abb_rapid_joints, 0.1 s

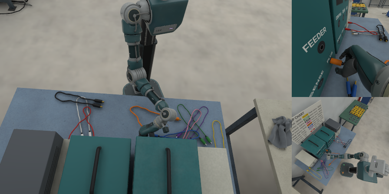R joints 29 4 -17 74 -38 -97 132, 627 -247 62, 53 -21 -82, -37 -93 0, 20, tips 13 24 124, 15 73 125, 7 43 68, -10 41 59, -22 41 54. Torso joints 785. Base. Camera 869 -409 1108, -44 22 -87, 31 95 8
MoveAbsJ [28.6,4.0,-16.9,73.9,-37.9,-96.6,131.7], vmax, fine, tool0;
g_MoveTo 19.5;
Set_thumb [13.3,23.9,124.3];
Set_index [14.8,73.4,125.3];
Set_middle [6.8,43.4,67.9];
Set_ring [-9.9,41.5,58.8];
Set_little [-21.9,40.8,54.1];
Set_torso [785.2];
Set_base [0.0,0.0,0.0];

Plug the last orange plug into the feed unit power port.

MoveAbsJ [28.5,4.1,-16.9,74.3,-37.9,-96.8,131.5], vmax, fine, tool0;
g_MoveTo 20.7;
Set_thumb [13.3,22.6,124.4];
Set_index [14.8,71.4,125.3];
Set_middle [5.8,43.4,73.9];
Set_ring [-9.9,41.1,60.9];
Set_little [-20.9,38.8,58.1];
